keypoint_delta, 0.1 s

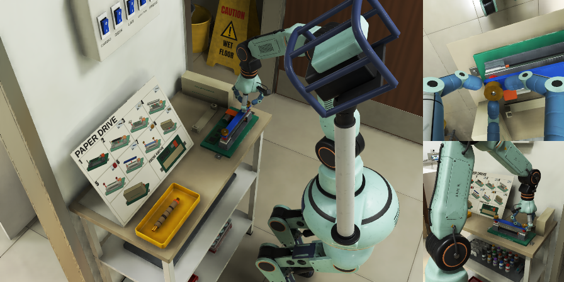R 128 1192 1323, 0 100 0, -97 0 -25, 36, tips 0 -26 133, 23 13 132, -23 13 133. Base. Camera 1272, 0 72 69, 100 0 0

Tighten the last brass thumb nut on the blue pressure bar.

R500500500488500497512500503t500505500i493497501m505497500
